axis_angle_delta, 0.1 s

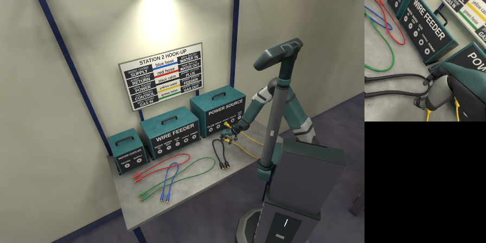R 193 459 958, 6 1 -100, 24 97 3, 24, tips 15 20 125, 15 73 125, 7 43 74. Base. Camera -875 186 1977, 69 40 -59, 44 -89 -10

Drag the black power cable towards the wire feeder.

position: -1.6 0.8 0.2; rotation: -0.23 -0.41 0.88 9.6; gripper: 2.3; thumb: 0.0 0.0 0.0; index: 0.0 0.0 0.0; middle: 0.0 0.0 0.0
base: 0.0 0.0 0.0
